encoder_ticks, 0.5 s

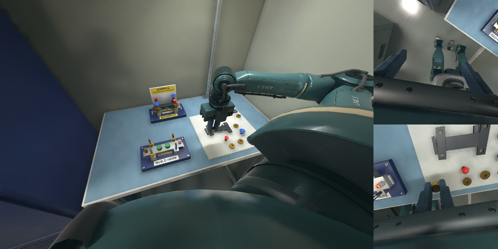R joints 65 84 -68 131 -93 90 -117, 323 -332 98, 0 0 -100, -29 -96 0, 16. L joints 148 55 -109 121 -48 100 -116, 300 217 337, 0 0 -100, 0 -100 0, 110. Torso joints 450. Base. Head -34 46. Camera 96 -46 476, 58 -40 -71, -57 -82 0
2793,3000,1279,3533,986,3073,719,16,3733,2677,807,3424,1506,3183,726,110,450,0,0,2048,1656,2566

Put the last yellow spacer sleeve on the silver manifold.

2879,2721,1233,3517,973,3163,968,0,3732,2679,806,3427,1504,3180,727,110,452,0,0,2048,1658,2565
